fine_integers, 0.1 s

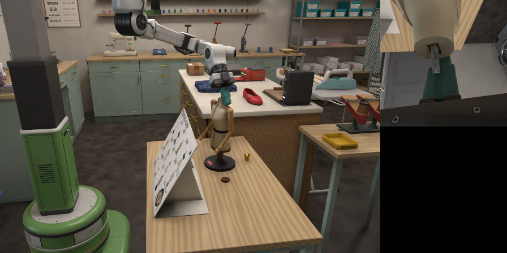R 707 -201 316, 14 -55 -82, 97 25 0, 0. Base. Camera 387 -1351 654, 13 93 -35, 99 -14 -1
70698,-20094,31587,15992,20679,-5025,0,0,0,0

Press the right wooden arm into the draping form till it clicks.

70686,-20126,31053,15993,20679,-5025,0,0,10,2
